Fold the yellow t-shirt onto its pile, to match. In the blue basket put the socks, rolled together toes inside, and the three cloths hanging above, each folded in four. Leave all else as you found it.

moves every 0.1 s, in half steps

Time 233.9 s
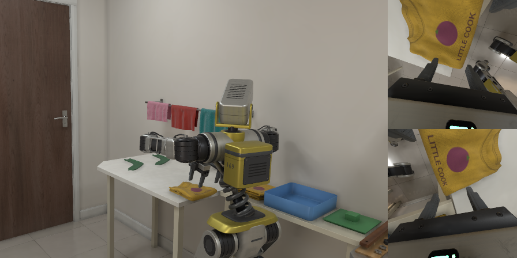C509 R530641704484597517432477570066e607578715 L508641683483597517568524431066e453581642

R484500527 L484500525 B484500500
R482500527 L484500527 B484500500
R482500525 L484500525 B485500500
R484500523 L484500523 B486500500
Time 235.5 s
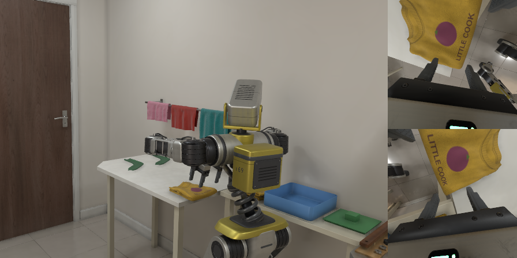C509 R530641704484597517433476570066e610578704 L509641683483597517567524430066e461581630

R494500498 L494500498 B500500493
R492500499500498500500 L494500498500498500500 B500500491
R488500497500498500500 L492500495500498500500 B500500490
R486500497500496500500 L490500493500496500500 B500500489
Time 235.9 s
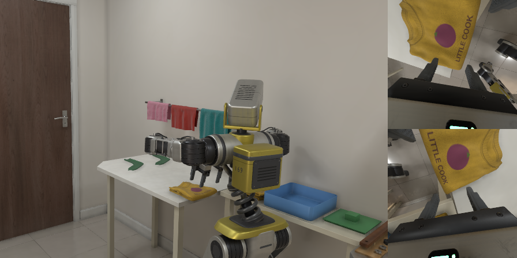C509 R531641704484597517433477571066e611578703 L510641683483597517567524429066e461581632

R484500497500496500500 L486502493500496500500 B500500488
R484500497500496500500 L484502493500496500500 B500500486
R482500495500496500500 L485500491500496500500 B500500485
R480500495500494500500e482496503 L485500491500494500500 B500500484
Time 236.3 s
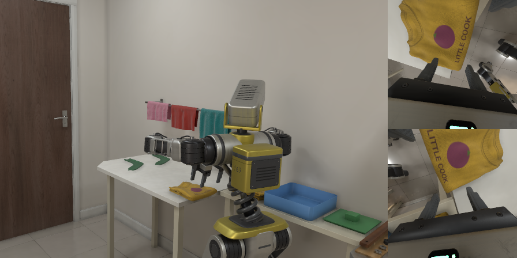C509 R532641704484597517434477571066e612579702 L510641683483597518566524429066e460581634

R476500494500494500500e476492504 L481500491500494500500 B500500483
R474500494500494500500 L479500490500494500500e485498489 B500500482
R474500494500494500500 L479498488500494500500e485492489 B500500481
R472498494500494500500 L477498488500492500500 B500500479
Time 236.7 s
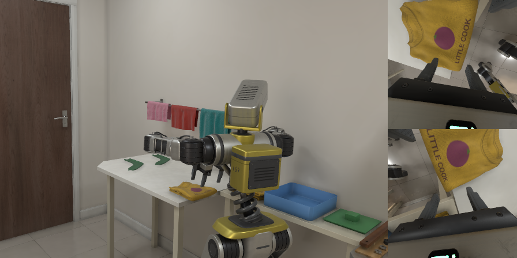C509 R533640705484597517434477572066e613577700 L511640684484597518566524429066e459580637

R473504492500492500500 L477504486498492500500 B499500478
R468500494500492500500 L475500488500492500500 B500500478
R467500492500492500500 L473500486500492500500 B500500478
R465500491500492500500 L471500486500492500500 B500500477
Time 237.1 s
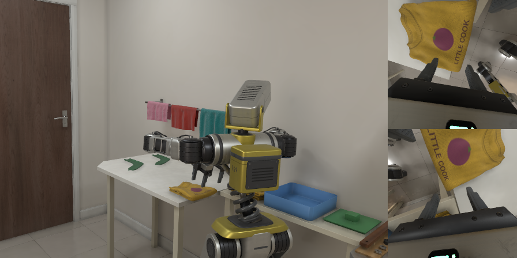C509 R534641704485597517435477572066e614578697 L512641684484597518565524428066e458580640

R465500491500490500500 L471500484500490500500 B500500476
R465498491500490500500 L471500484500490502500 B500500476
R464500493500490502500 L469500486500490502500 B500500476
R463500491500492502500 L469500484500492500500 B500500475
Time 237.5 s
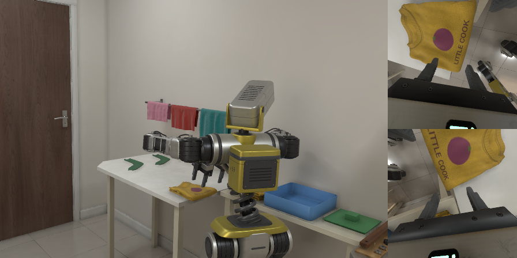C509 R535641705484597517435477572066e615578693 L512641685483597518565525428066e457580644

R463500491500492500500 L469500484500492500500 B500500475
R463500491500490500500 L469500484500490500500 B500500475
R461500491500490500500 L469500484498490500500 B500500475
R461500491502490500500 L469500484498490500500 B500500475
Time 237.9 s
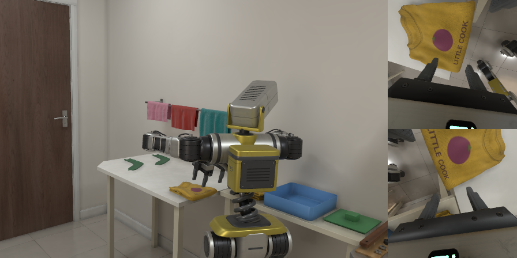C509 R535641705485597517435477573066e615579690 L513641685484597518565524427066e455580647

R461500491502490500500 L467500484500490500500 B500500475
R461500491500490500500 L467500484500490500500 B500500475
R463500491500490500500 L467500484500490500500 B500500475
R463500491500490500500 L469500484500490500500e477494480 B500500476
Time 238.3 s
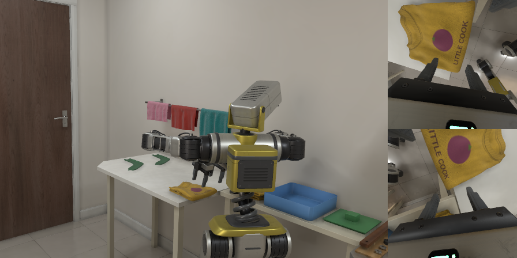C509 R535641705485597518435477572066e615580686 L513641685484597518565524428066e454581650

R461500491500490500500 L469500484500490500500e477492480 B500500477
R461500491500490500500 L469500486500490500500 B500500477
R463500491500492502500 L469500486500492500500 B500500478
R465500491500492502500 L471500486500492500500 B500500478
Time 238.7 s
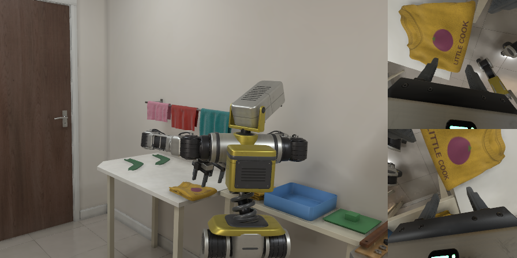C509 R535641705484597517435477573066e614580682 L513641685484597518565524428066e453579653

R466500493500492500500 L471500484500490500500 B500500479
R467500492500490500500 L471500486500490500500 B500500480
R467500492500492500500 L473500486500492500500 B500500481
R468500494500492500500 L475500486500492502500 B500500482
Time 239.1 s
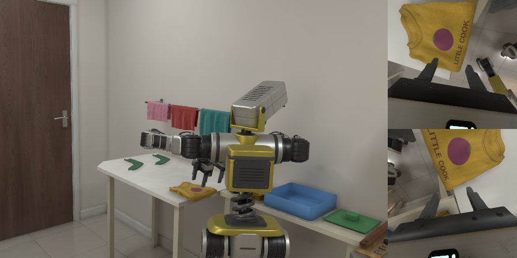C509 R534641705485597517435477572066e613581679 L512641684484597518565524428066e452579655

R470500494500492500500 L475502486500492502500 B500500483
R472500494500492500500 L477502488500494500500 B500500484
R473500492500494500500 L479500490500494500500 B500500485
R474500494500494500500 L479498490500494500500 B500500487
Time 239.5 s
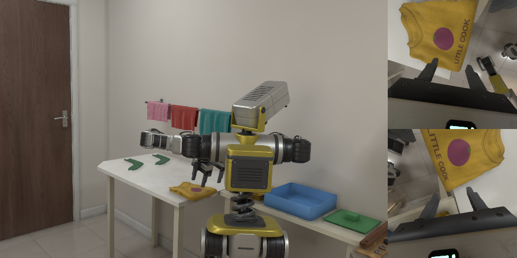C509 R534641704485597517434477572066e612581676 L512641684483597518565525428066e451579656

R476500494500494500500 L481500491498494500500 B500500488
R478500494500494500500 L483500491498494500500 B500500489
R482500497 L485500491500494500500 B500500490
R482500497502496500500e486496499 L486500493 B500500492
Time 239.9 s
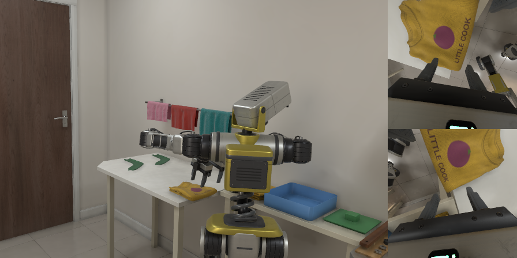C509 R533641704485597517434477572066e610581674 L511641684483597518566524429066e451579657

R484500497502496500500e490490499 L486500493500496500500 B500500493
R486500497500496500500e490494499 L488500493 B500500495
R488500497 L490500495500498500500 B500500496
R490498497500498500500 L492500497500498500500
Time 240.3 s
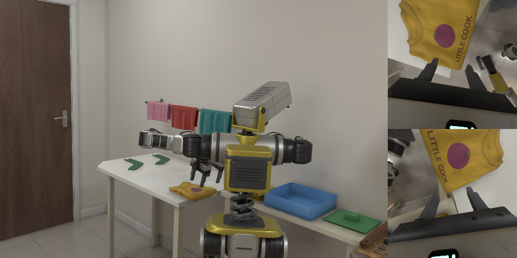C509 R532641704484597517433477571066e609581673 L510641683483597517566524429066e450579657

R494498500 L494500498
R494500500500498500500 L496500498500498500500
hold
R496500498 L498500500
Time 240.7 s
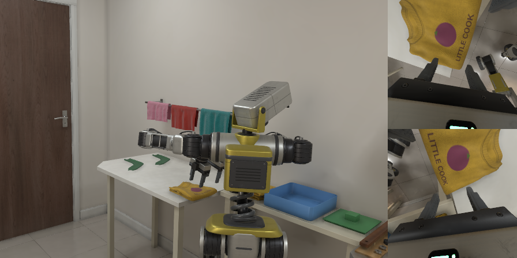C509 R531641704484597517433477570066e608581673 L509641683483597517567524430066e449579656

hold
R500500500
hold
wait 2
R509502491506500506503 L509502489506500506503
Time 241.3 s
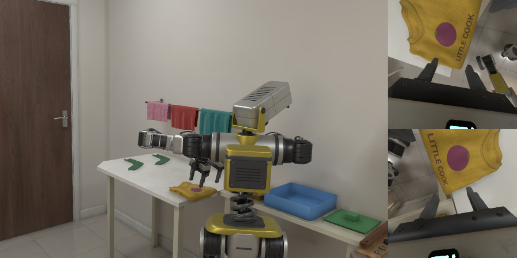C509 R531641704484597517433476570066e608581673 L509641683483597518567525430066e449579656

R518506479513500513505 L518506477513500513505
R526510472521500520500 L526510470521500520500
R526514470524498524503 L526514468524498524503
R518518475526498526500 L520518475526498524500e576516556
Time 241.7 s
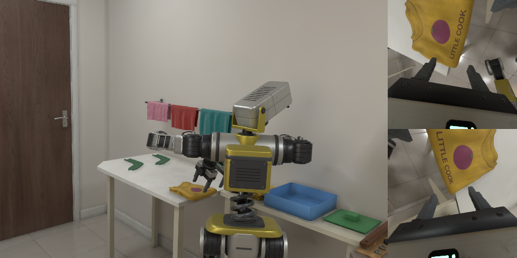C509 R536643698469590532437456564074e622583673 L514643676468589532562545436074e459583664

R509520487526498526500 L509520489526498526500e578504552
R500524498526498526500 L500522500526500526500e577500544
R496530504526500526500 L496528504526500526500e578508536
R494532506526500526500 L496532504526500526500e580512532
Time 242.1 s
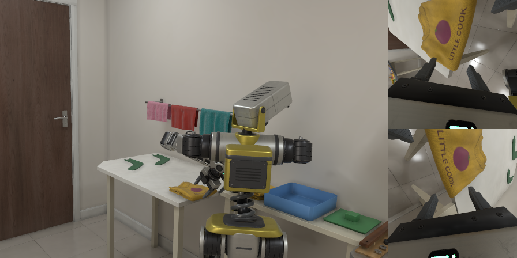C509 R536649697453574548448433553074e632592670 L514649676452574548552568447074e475584674

R494536506526500526500 L496536506526500526500e586514528
R493540510524500524500 L493540508522500522500e579514520
R491544511519500517500 L489544511517500515500e561514511
R480540523511500509500 L478540520509500509500e530498506
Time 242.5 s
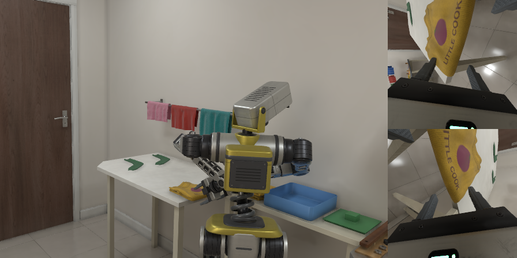C509 R534658699443558558459419542074e635607663 L512658678443558558541582459074e491587679

R468530532504500502494 L470530532502500502494e496488500
R467510534 L467508534500500500500e472478498
R474490526500500500482 L474490526500500500480e472474498
R485474517 L485476515
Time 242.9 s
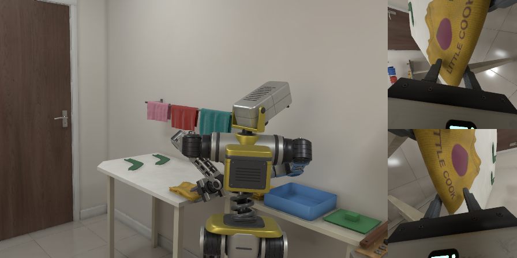C509 R528658706442558558460418541050e629608664 L506658685442557559540582460050e488583679

R493472508 L494472506
R498480502 L498482502
hold
hold
hold
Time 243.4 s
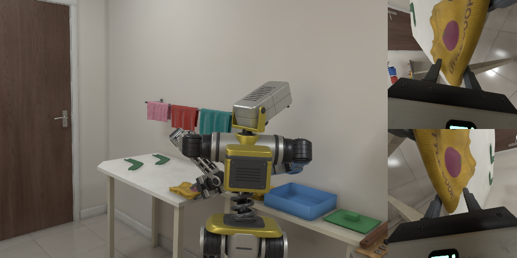C509 R527655706443558558460418541050e628606665 L506655685442557559540582459050e486580678

R502502500500500500491 L502500498498500500491
R504504498502500500482 L502502498498500500482
L502502498
R502504498500500500490 L502504498500500500491
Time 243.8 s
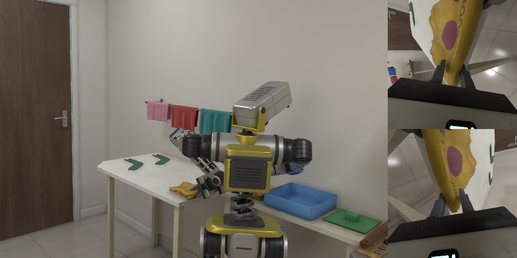C509 R528656706442557559460418540032e629606665 L506655685442558558540582459032e486580678

R502506498 L502506498
R502508496500500500490 L502506498500500500490
R502506496500500500490 L502506496
R502504496500500500495 L502506496500500500493
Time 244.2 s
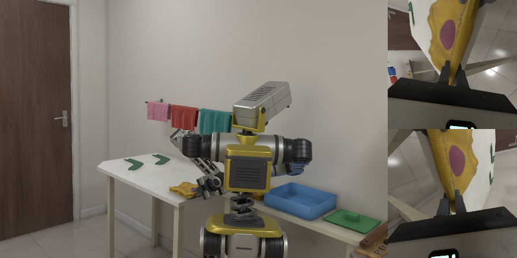C509 R528657705443557558460418541013e629607664 L507657684442558558540582459013e487581679

R502504498 L504506496500500500493
R502506496 L504506496
R504506496 L504506496
R504506496 L502504496
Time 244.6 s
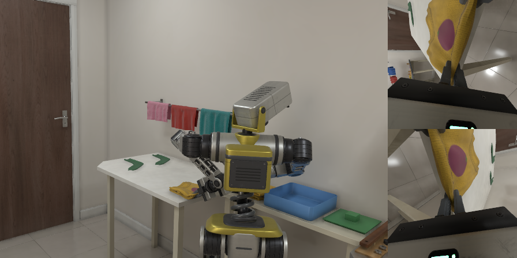C509 R529658705442557559460418540009e630608664 L507658683442557558540582459008e488583679

hold
hold
L500502500
hold
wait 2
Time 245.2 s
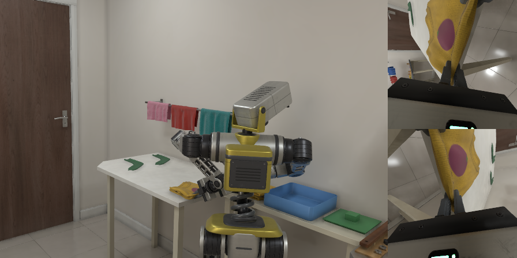C509 R529658704442557559460418540009e630609664 L507658683442557558540582459008e488583679

R502484502498500498500 L502484502498500498500
R503468508496500496500 L506468506496500494500
R513460519494500496500 L515462517496500494500
R526464528492500495500 L526464528494500494500
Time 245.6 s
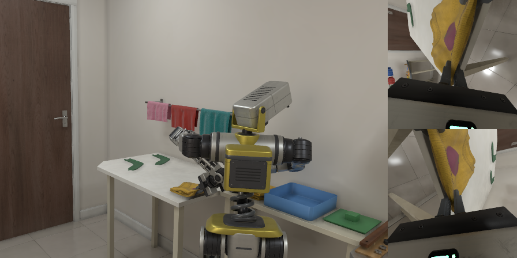C509 R531652707444560557458420543009e631603666 L510652686444561557543579457008e486579678

R541470539492500493500 L539470541494500494500e508466505
R549478546494500494500e518468507 L549478548494500494500e520472505
R550486550494500494500e528452506 L552486550494500494500
R551492548496500494500e521446508 L551492548496500494500
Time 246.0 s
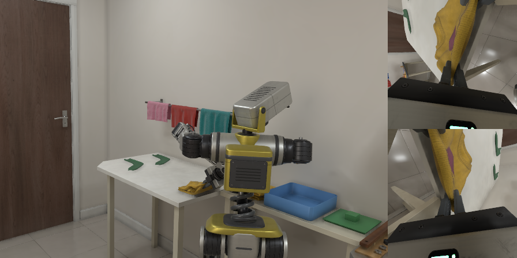C509 R541648717447565554454424546009e636593668 L520648696447566554547575454008e489573679

R550494550496500494500 L549494548496500494500
R551498548496500494500 L551496546496502494500
R551498548496500494500 L551498548496502494500
R551498546496500494500 L551498548496500494500
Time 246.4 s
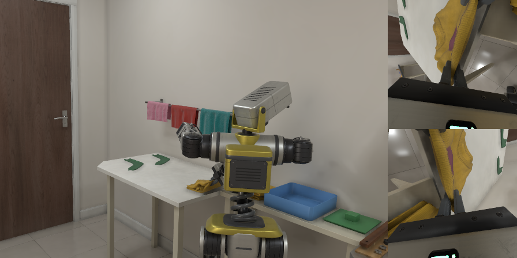C509 R552647727450569552451428548009e639584669 L530647706450569552550572452008e495573680

R551498548496500494500 L551498548496500494500
R551498548495500492500 L551496546496502494500
R551496548495500492500 L551496546497502492500
R551494548496500494500 L551496546497500492500e534500503
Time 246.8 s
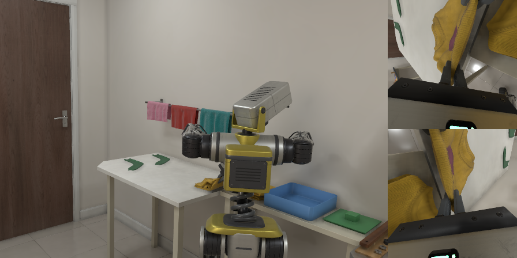C509 R562647737454573550447432550009e639576670 L541646716454573550553568450008e502574681

R553496546496500494500 L551494546497500492500e538502501
R553494544495502492500 L553494544495502492500e538504501
R549494540495502492500 L549494540495502492500e538504499
R544494535496500494500 L544492535496500494500
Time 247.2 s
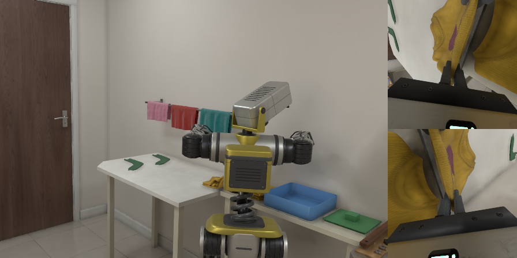C509 R573645747458577548444436553009e640576669 L552645725458577548557563447008e510575681

R536496527496500494500 L536492529498500494500
R527498520 L527496520498502496500
R511498511498500498500 L513498511
R504500504 L504500504500500498500
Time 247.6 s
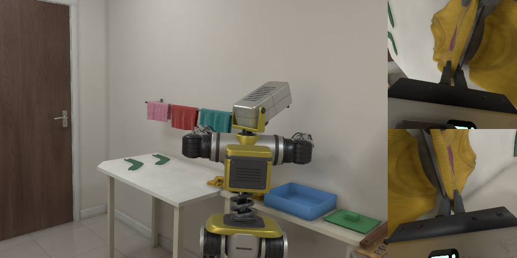C509 R578645750459579547443438554009e640578669 L557644729460578547557562446008e515575680

hold
R500500500
hold
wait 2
R506486496 L506486494498500500500
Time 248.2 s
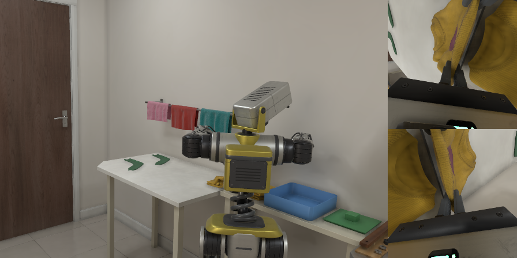C509 R578645750460579547443439554009e640578669 L556644729460579547558562447008e515576680

R515472491498500498500 L515472491496500498500
R521460486498500496500 L523460484496502498500
R528456480496500496500 L528456478496502498500
R532456472494500496500e536456481 L532458472494500496500
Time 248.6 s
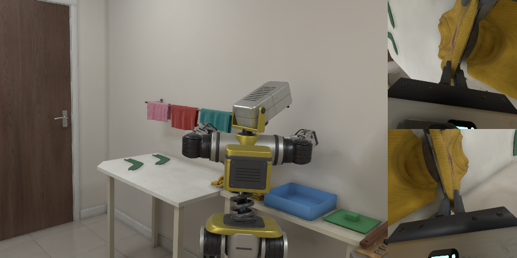C509 R582637747461580546441440555009e645573667 L561637726462580546558559445008e516572680

R537460467494500496500 L534462468494500496500
R539466463494500494500 L539466463494500496500
R541470461494500494500 L543468459494500496500
R541478459494500496500 L543478459494500496500
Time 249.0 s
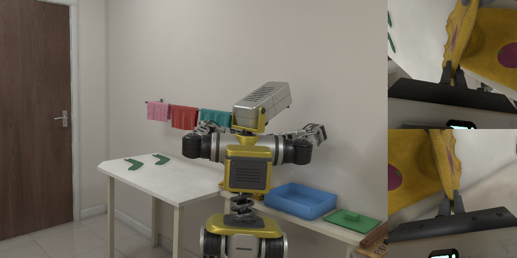C509 R590629740465583543439445557009e654565662 L569629718464583542561555442008e520569679

R543488457494500496500 L543488457494500496500e527488492
R543496455496500494500 L541496455496500494500
R541500457496500494500 L541500457496500494500
R539506459496500496500 L539504459496500494500
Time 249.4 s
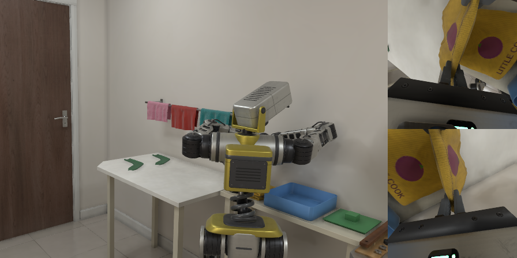C509 R599628730468586541437449559009e662562655 L578628709468586540562551441008e525567678

R535506462496500496500 L535506462
R528506468 L528508468498502496500
R522506476498500496500 L520506475
R511506487 L511504487498500498500
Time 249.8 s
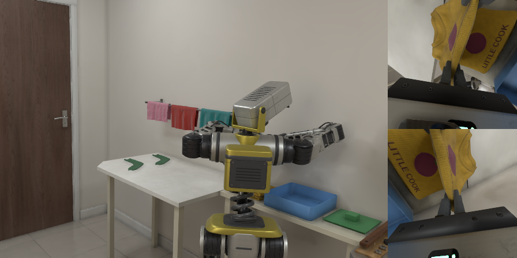C509 R606629723470587539436451560009e668562650 L584629702470587539563549440008e530569676

hold
R500500500
hold
hold
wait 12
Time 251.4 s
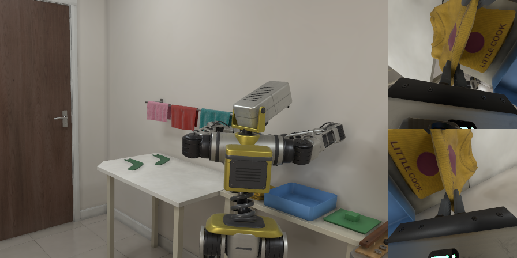C509 R606629723471587539436452560009e669562650 L585629702470587538564548440008e530569676

R509506491 L509506491
R517514481498500500500e511496487 L517514483
R524524474e515502483 L524524474498500498500
R526530472498500498500 L526532472
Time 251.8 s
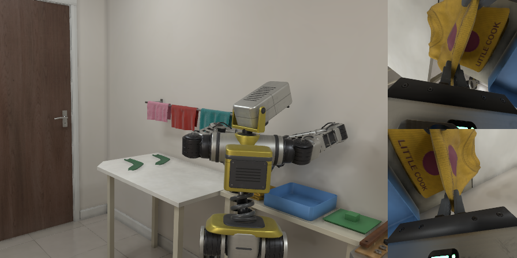C509 R609632720471587539436452560009e671562647 L588632699471588538564547440008e533571675

R528540470496500498500 L528540470498500498500
R526544474496500498500 L526544474498500496500
R522548478496500498500 L522548478496500496500
R515550481496500496500 L515550483
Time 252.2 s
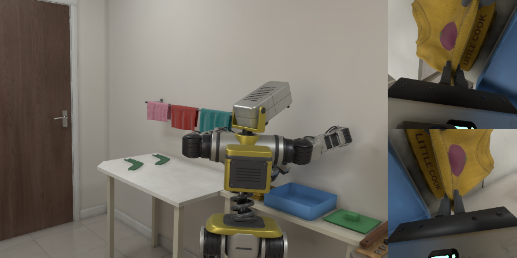C509 R614641714472589536435455561009e674565644 L593641693472589537565545439008e538577673

R511542487 L509542489498500498500
R505530492 L505528492
R502514498 L502514496498500498500
L502506498
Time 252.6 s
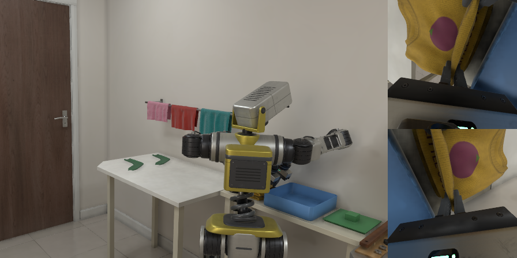C509 R616648712473589536435456561009e674568644 L594647691473589536565544439008e539581672

R500502500
hold
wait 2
R502498500498502500507 L502502498498502500508
R502494498498502498517 L502498496498502498518
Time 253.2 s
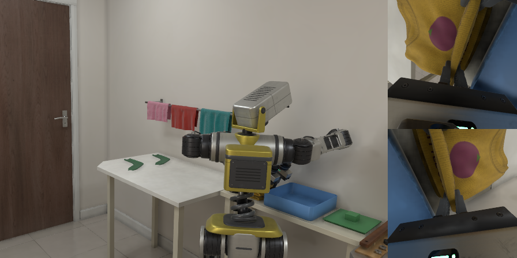C509 R616648712473590535435456562016e674568644 L595648691473589536565544438016e539581672

R504490498 L504494496
R504490494500500500508 L504490494500500500508e504488498
R504490494 L507490492
R504488494e505490492 L506488494
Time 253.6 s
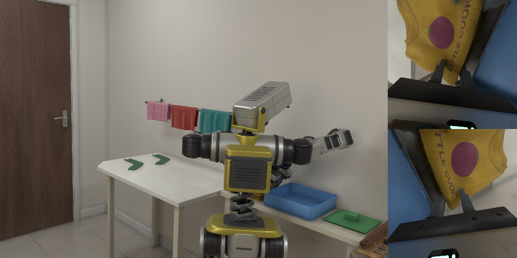C509 R617646711474590535435457562034e675567643 L596646690474590536565544438034e540579672

R507484492e507488488 L507484492
R509482491e509488485 L509480491
R513476489498500498500 L511476489498500498500
R513470489496500496503 L511470489496500496500
